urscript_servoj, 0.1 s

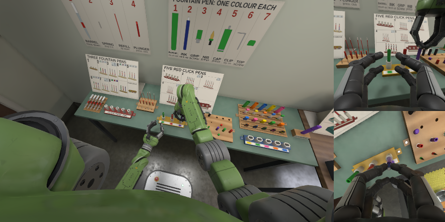R joints -26 4 52 40 140 119 -82, 509 11 101, -1 0 -100, -38 -92 0, 4, tips 18 -10 146, 18 10 146, -18 7 145, -18 -6 145. L joints -6 -37 15 77 -16 39 85, 431 149 77, 99 -16 -2, -16 -99 0, 26, tips 18 21 147, 18 -21 147, -18 -21 147, -18 21 147. Torso joints 802. Base. Camera 99 16 835, 51 11 -86, 22 -98 0
servoj([-0.4521, 0.0612, 0.9095, 0.7055, 2.4444, 2.0701, -1.4250]) # right
rq_move(248) # right
set_thumb([0.018, -0.010, 0.146]) # right
set_index([0.018, 0.010, 0.146]) # right
set_middle([-0.018, 0.007, 0.145]) # right
set_ring([-0.018, -0.006, 0.145]) # right
servoj([-0.0969, -0.6427, 0.2701, 1.3415, -0.2829, 0.6773, 1.4866]) # left
rq_move(203) # left
set_thumb([0.018, 0.021, 0.147]) # left
set_index([0.018, -0.021, 0.147]) # left
set_middle([-0.018, -0.021, 0.147]) # left
set_ring([-0.018, 0.021, 0.147]) # left
set_torso([0.802])
set_base([0.000, 0.000, 0.0000])

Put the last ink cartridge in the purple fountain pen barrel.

servoj([-0.4511, 0.0580, 0.8890, 0.7131, 2.4613, 2.0400, -1.4091]) # right
rq_move(255) # right
set_thumb([0.018, -0.006, 0.144]) # right
set_index([0.018, 0.005, 0.144]) # right
set_middle([-0.018, 0.005, 0.144]) # right
set_ring([-0.018, -0.003, 0.144]) # right
servoj([-0.0973, -0.6433, 0.2698, 1.3419, -0.2826, 0.6787, 1.4856]) # left
set_thumb([0.018, 0.021, 0.146]) # left
set_base([0.000, 0.000, -0.0002])
